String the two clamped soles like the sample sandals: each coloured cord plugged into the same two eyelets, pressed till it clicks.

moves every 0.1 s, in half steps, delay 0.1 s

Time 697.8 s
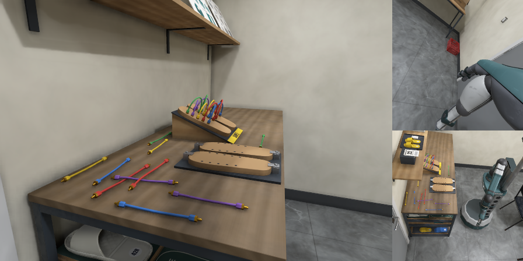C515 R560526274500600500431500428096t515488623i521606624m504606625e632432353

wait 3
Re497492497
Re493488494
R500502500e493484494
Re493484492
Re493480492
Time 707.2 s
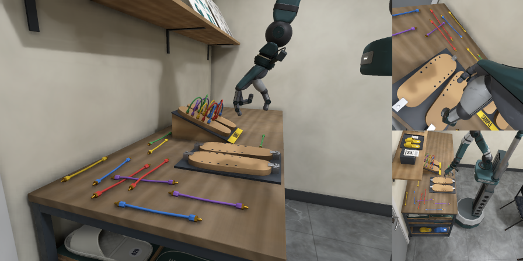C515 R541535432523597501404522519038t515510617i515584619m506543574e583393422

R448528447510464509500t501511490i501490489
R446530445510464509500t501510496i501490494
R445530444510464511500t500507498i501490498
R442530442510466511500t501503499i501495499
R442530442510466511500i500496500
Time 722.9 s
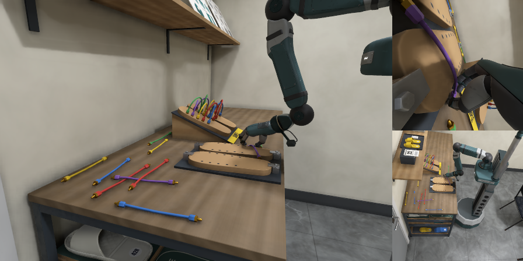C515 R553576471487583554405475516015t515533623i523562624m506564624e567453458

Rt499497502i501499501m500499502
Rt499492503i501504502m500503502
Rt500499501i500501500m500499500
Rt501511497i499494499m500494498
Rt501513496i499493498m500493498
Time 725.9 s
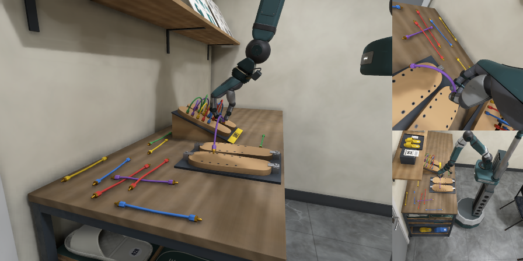C515 R518542441511599508402509517002t516540623i523557625m506558625e572405426

R448536451491504510500
R474550476490516519500
R499556498489522523500
R512550510489526523500
R516538513487528522500
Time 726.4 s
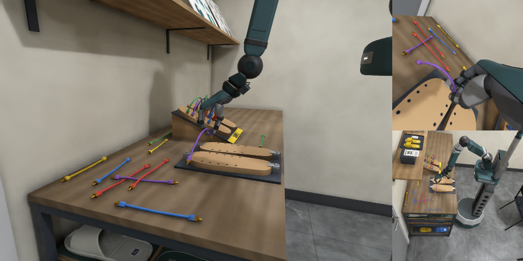C515 R512554436497600499405497530002t516540623i523557625m506558625e563417425

R513526512484528521500
R510520511484528519500
R509518512484528519500
R509518514482526520500
R509516512482526520500
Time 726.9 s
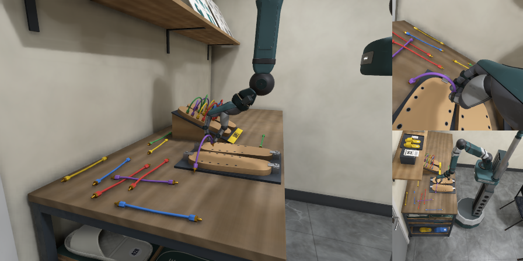C515 R514560438477596487417487555002t516540623i523557625m506558625e560426430

R510518511482526520500
R507520512484524519500
R500522517485520516500
R495522517489514510500
R497522510495506504500
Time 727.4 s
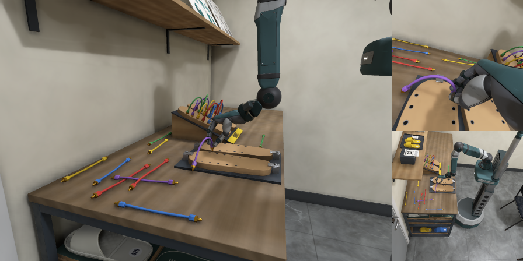C515 R514565441460590480431485571002t516540623i523557625m506558625e558434433

R499516503498502501500
hold
hold
hold
hold
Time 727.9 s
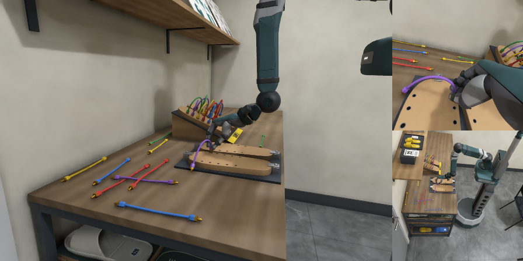C515 R513567442459589480433485572002t516540623i524557625m506558624e557437434

hold
hold
R500498500
R501494502
R496494506
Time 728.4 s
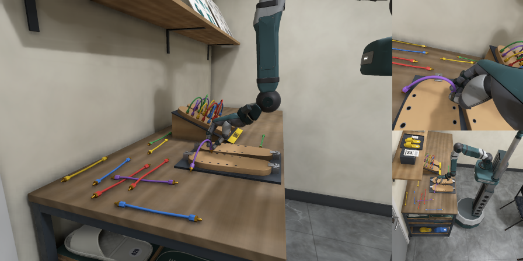C515 R514566442459589480433485572002t516540623i524557625m506558625e557437434

R493496509500502500500
R493504509
R498510505
R500508500
R502504499
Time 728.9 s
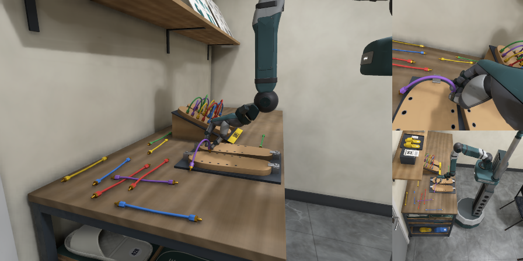C515 R512567443459589480433485573002t516540623i524557625m506558625e557437435

hold
hold
R500504500
R498504501
R499504498
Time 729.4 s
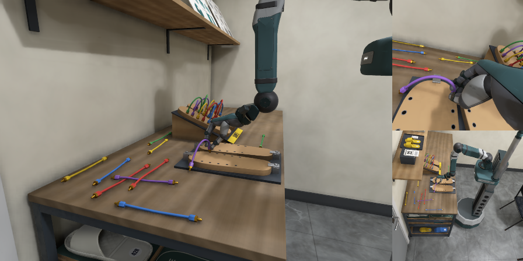C515 R512567443458589480433485573002t516540623i524557625m506558624e557438435

R502504495
R505504496
R506504500
R505504502
R501504504
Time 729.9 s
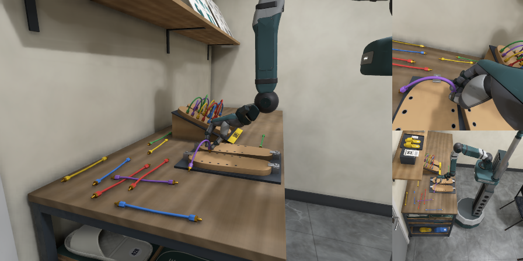C515 R512567443458589480433485573002t516540623i524557625m506558625e557438435

hold
R501504497
R501504497
hold
hold
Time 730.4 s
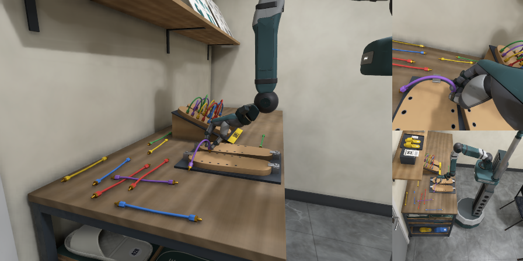C515 R512567443458589480433485573002t516540623i524557625m506558625e557438435

R502508499495504504500t501518493i498490497m500491496
R504512500491508505500t502519492i498489496m500490495
R507516502493506505500
R507520502t502519492m500489495
R502520499
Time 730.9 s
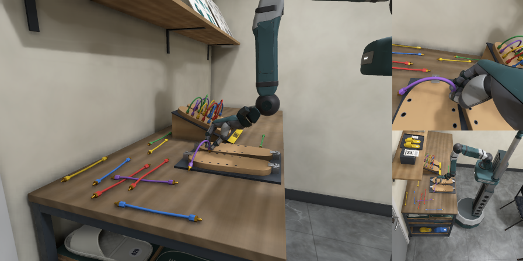C515 R513568444454586479437485576001t517542622i524558625m506558625e557440435

R499520498
R500520496
R504522494
hold
R504522499
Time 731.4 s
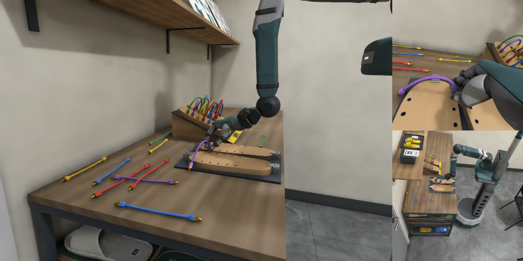C515 R513569444453586479437484576001t518543622i525559625m507559625e556442435

R502514499
R501506497
R501506497
hold
hold
R502504499t500514494i497488496m499489495
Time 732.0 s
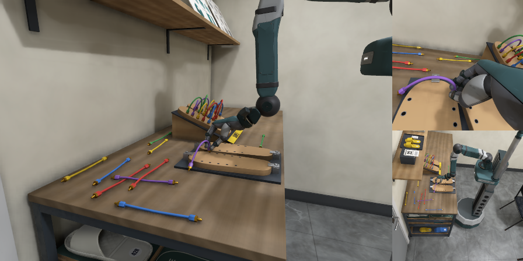C515 R513568444454586479437485576001t518543622i525559625m507559625e557441435

R502502499t499504498i498494498m499495497
R501502497499500498500t498493501i499501499m500501499
Rt498489502i499503500m500503500
Rt498488502i499503500m501504500
R500502500t499492502i499502501
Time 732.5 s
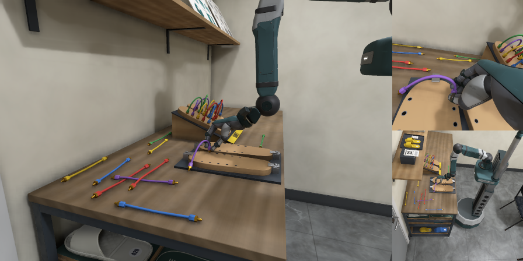C515 R513568443455586478437486576013t516534624i524562625m506561625e557440435

R498498501t499497501i499501500m500503501
R498496501m500502501
R497494499
R497492499m500499500
R498494501i501499500
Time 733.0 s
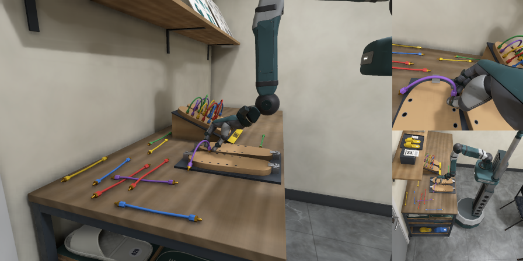C515 R512568443455586478437486576018t515531625i523563625m506564626e557440435

hold
hold
hold
Rt500507500i500495500m500495500
hold
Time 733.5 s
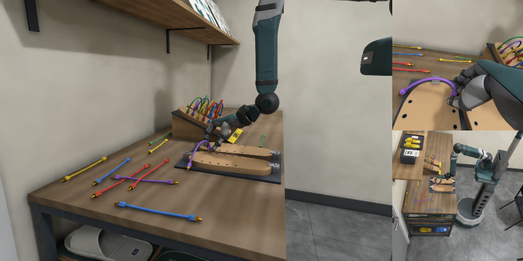C515 R512567443455587478437486576016t515531625i524562625m506563625e557439435

Rt500507500i500495500m500494500
Rt500506500i500494500m500494500
Rt500502500i500494500m500500499
Rt500501499i499493499
Ri499492499m500501499
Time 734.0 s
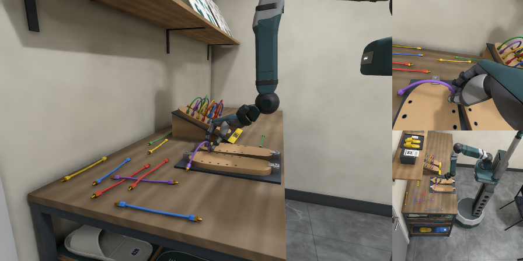C515 R512567443455586478437486576005t515536626i525555626m506558625e557439435

Ri499492498
Rt500504499m500501500
Rt501510497i498497498m500498499
Rt502515496i497495498m500496499
Rt502518494i497494497m499494498
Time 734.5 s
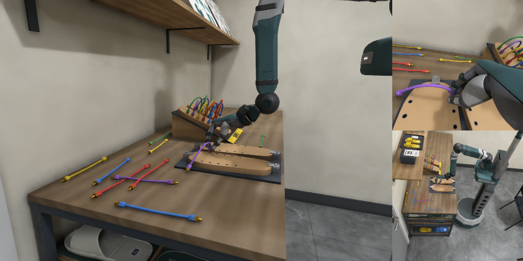C515 R512567443455587478437486576003t515536625i524552626m506557624e557439435

hold
Ri498492497
Rm500496498
hold
hold
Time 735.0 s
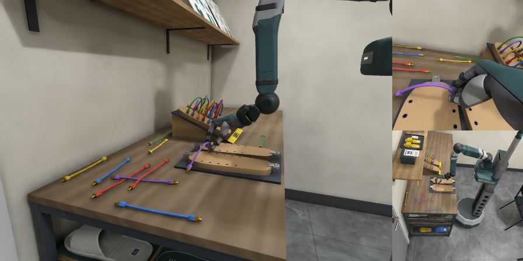C515 R512567443455587478437486576002t515537625i525553626m506556625e557439435

hold
R499504503497502499500t502518493i497491496m500495497
R499508503495504498500t503526489i496487494m500491495
R501514504495504498500t503528488i496486494m499490495
R501520504
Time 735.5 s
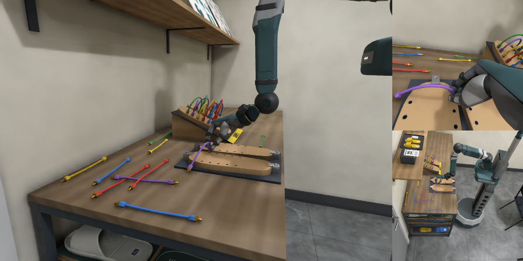C515 R512567444455586477438488578001t515538624i525552625m507557624e557439435

R501522502499500498500
R498520501
R499522498
R500524496
hold
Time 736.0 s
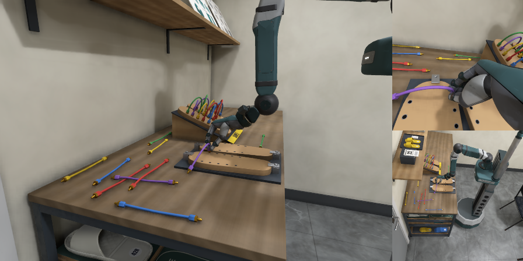C515 R512568443454586477438489578000t516540624i527553626m505558625e557440435

R497522499
R497522503
R498522507
R503522508
R506522504
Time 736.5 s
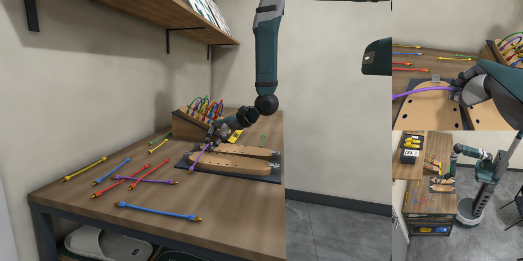C515 R512568444454586477438488578000t517541624i528553626m505558625e557440435

R504522500
R503522497
R499516498
R496514501
R495506504
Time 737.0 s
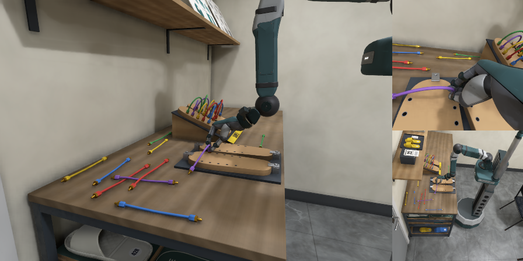C515 R513569443455586477438489578000t517541624i527553626m505558626e557441435

R495498504
R495496504
hold
hold
hold
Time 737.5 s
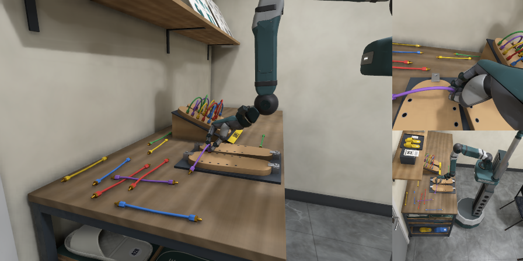C515 R512569443456587476438490578000t516540624i527552626m505558625e557440435

hold
Rt502516493i495493497m500493496
Rt500500498i497504499m501502498
Rt500489500i499512500m501507500
Rt500488501i500512500m501509501
Rt501488501i499512500m501508501
Rt500495501i499505500m500503501
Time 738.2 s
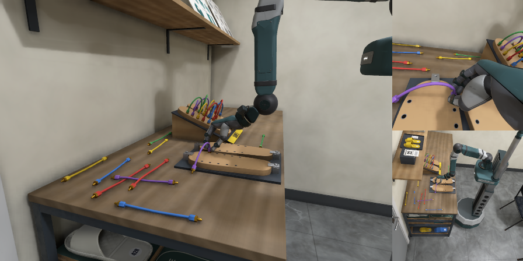C515 R512569444456586477438489578018t515530624i525563626m506565625e557440435

Rt500499500i499501500
R502498499m500499500
R507480502
R509462501
R496458482504492499500
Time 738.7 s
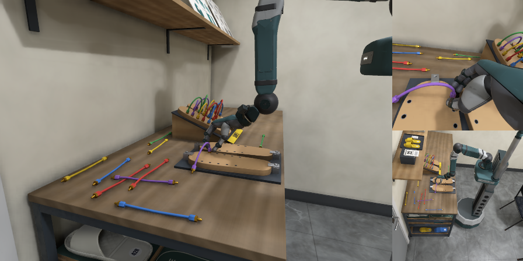C515 R513567444456587477438489578023t515528624i524566626m507566626e557438435

R480466456508484497500
R466480436510476498500
R457494424512472498500
R453506419512470498500
R456516422510472498500
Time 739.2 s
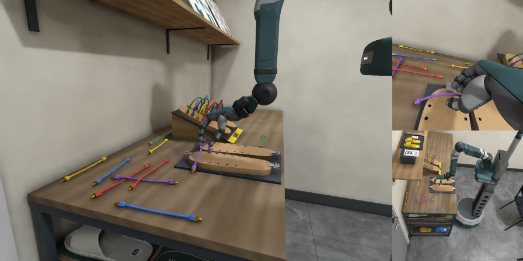C515 R507560432461589476426485566023t515528624i524566626m507566625e557431427

R462530433508478499500
R470536447506482500500
R483526470504490500500
hold
R501500497
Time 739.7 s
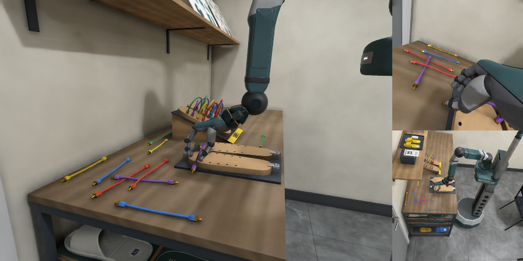C515 R498567417466591476415482550023t515528624i524566626m507566625e553438417

hold
R500500500500500500500
hold
R501504502503496497500
R500510504510492486500
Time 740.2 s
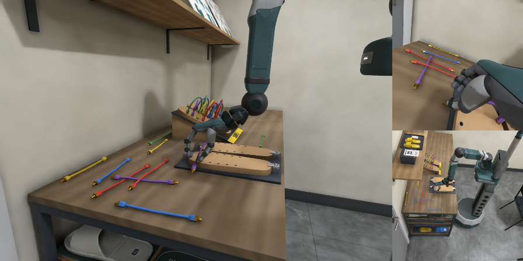C515 R498567417467591476415482550023t515528624i524566626m507566625e553438417

R498516505511488483500
R498524505510490486500
R497530503505494492500
R497528499
R497518497
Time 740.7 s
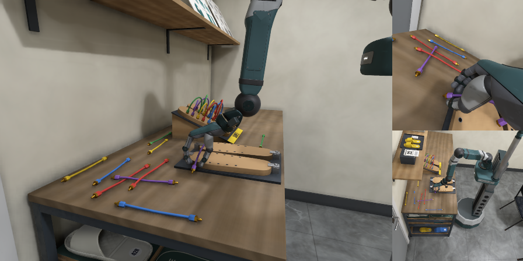C515 R498574418478596481410488542023t515528624i524566626m507566625e552441417

R499508498
hold
hold
Rt500505500i500495500m500495500
R500500500
Ri500494500m500495500
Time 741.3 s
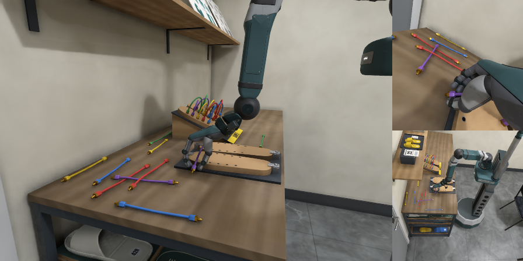C515 R498575418478596481410488542019t515530624i524564626m507564625e552442417

Rt500504500i500494500m500495500
Rt500504500i500494500m500495500
Rt500504500i500494500m500495500
Rt500499500i500494500m500494500
Rt500504499i500497499m500498499
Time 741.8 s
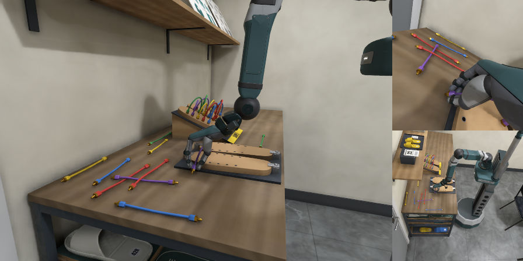C515 R498575418478596481410488542007t515533625i524555626m507556626e552442417

Rt501511496i499496497m499496497
Rt502518494i498495497m499495496
Rt502517494i498494497
Rm500493497
Rt501513496i498493498
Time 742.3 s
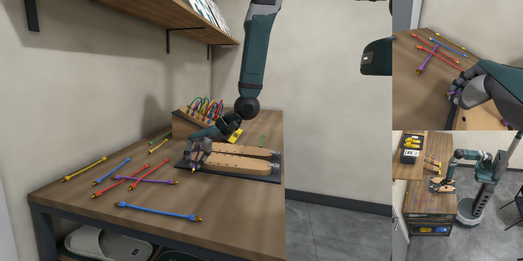C515 R498575418478596481410488542003t516537623i524555625m506556625e552442417

Ri498493497
Rt500512496
R500492500504496499500
R500476500510490498500
R500468500517484500500
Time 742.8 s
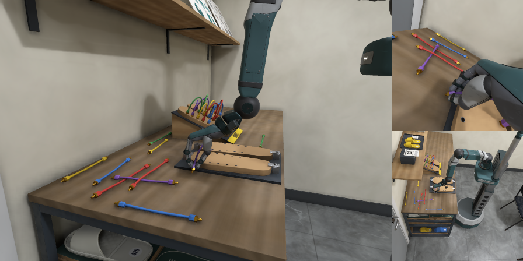C515 R498572418480596483409487538003t516537624i523555625m506556625e552439417

R501472497522478501500
R499476498526474501500
R499478498526474501500
R501480497525474499500
R503482497527474498500
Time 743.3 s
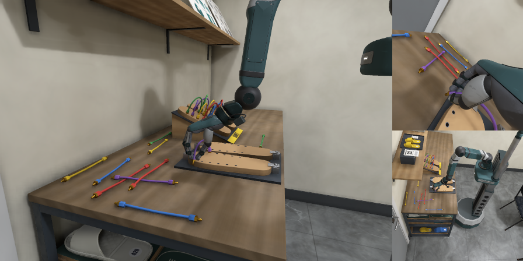C515 R498566418481598501403481514003t516537624i523555625m506556625e554433415

R509486495528474500500
R517492494526474501500
R521496492526474501500
R523498494526474501500
R523500494528474500500
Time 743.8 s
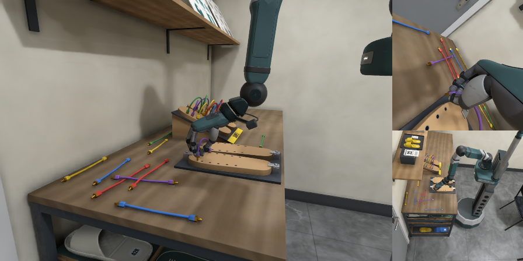C515 R501564418478596519403481488003t516537624i523555625m506556625e554431414

R523500494528474500500
R526504497524478502500
R528508507517488500500
R526514512509494501500
R514518510504498500500t499513496i499493498m499492496
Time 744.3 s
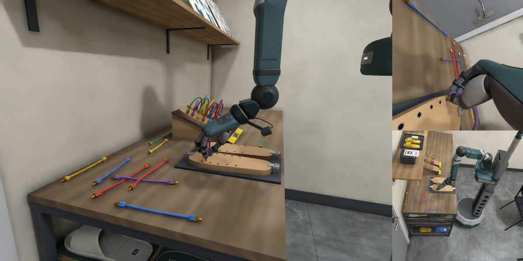C515 R509565418473590534407485467003t516537624i523555625m506556625e554432413

R506516504
hold
R501502502
hold
hold
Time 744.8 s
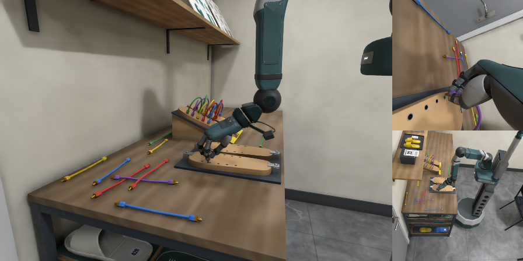C515 R509567419473590535407485466003t515537624i524554625m506556625e553434413

R500498500t502514495i498492497
R501494502
R506494504500502500500
R511498507
R508506504
